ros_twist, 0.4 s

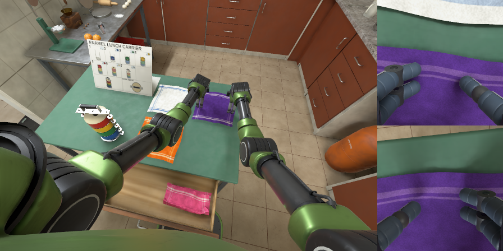R 761 -114 848, 0 0 -100, -100 0 0, 43, tips 0 -31 146, 12 30 147, -12 30 147. L 766 76 849, -1 0 -100, 100 -1 -1, 43, tips 0 31 146, 12 -29 147, -12 -30 147. Base. Camera 104 14 1628, 52 11 -85, 21 -98 0

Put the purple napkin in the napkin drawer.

right_twist: {linear: {x: 0.002, y: -0.001, z: -0.023}, angular: {x: 0.00, y: 0.00, z: 0.00}}
right_gripper: {position: 0.044}
right_thumb: {thumb_x: 0.000, thumb_y: 0.000, thumb_z: 0.000}
right_index: {index_x: 0.000, index_y: 0.000, index_z: 0.000}
right_middle: {middle_x: 0.000, middle_y: 0.000, middle_z: 0.000}
left_twist: {linear: {x: 0.000, y: 0.000, z: -0.022}, angular: {x: 0.00, y: 0.00, z: 0.00}}
left_gripper: {position: 0.044}
left_thumb: {thumb_x: 0.000, thumb_y: 0.000, thumb_z: 0.000}
left_index: {index_x: 0.000, index_y: 0.000, index_z: 0.000}
left_middle: {middle_x: 0.000, middle_y: 0.000, middle_z: 0.000}
cmd_vel: {linear: {x: 0.000, y: 0.000}, angular: {z: 0.000}}
